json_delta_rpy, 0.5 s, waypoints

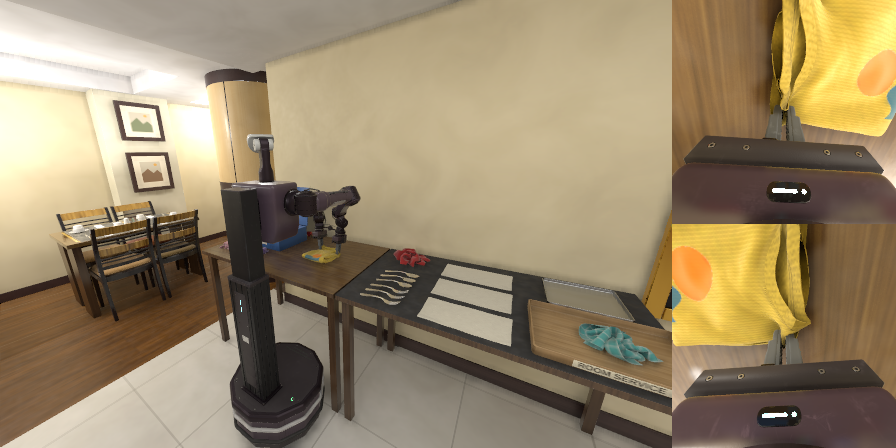R 539 -74 27, -10 11 -99, 99 0 -10, 5. L 554 77 27, -10 -11 -99, -100 0 10, 6. Base. Camera -777 -958 656, 80 54 -26, 55 -83 -3

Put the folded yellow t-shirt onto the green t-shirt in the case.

{"right": {"position": {"x": -4.8, "y": 0.0, "z": 36.2}, "rotation": {"roll": 0.0, "pitch": -1.4, "yaw": 0.2}, "grip": 0.00}, "left": {"position": {"x": -7.0, "y": 0.3, "z": 35.4}, "rotation": {"roll": 0.1, "pitch": -1.3, "yaw": 0.0}, "grip": 0.00}, "base": {"forward": 0.1, "left": 0.0, "turn_left": 0.0}}
